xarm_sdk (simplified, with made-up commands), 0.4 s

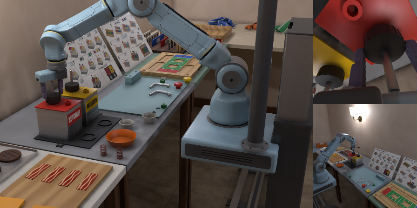R 647 214 156, 0 0 -100, 48 87 0, 53. Base. Camera -178 1432 688, 32 -87 -38, -94 -34 -1
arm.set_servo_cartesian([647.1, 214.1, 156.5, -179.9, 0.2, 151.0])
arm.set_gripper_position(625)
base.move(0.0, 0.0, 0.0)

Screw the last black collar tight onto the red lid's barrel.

arm.set_servo_cartesian([635.1, 230.7, 152.3, -180.4, 0.0, 105.1])
arm.set_gripper_position(561)
base.move(0.1, -0.1, 0.0)
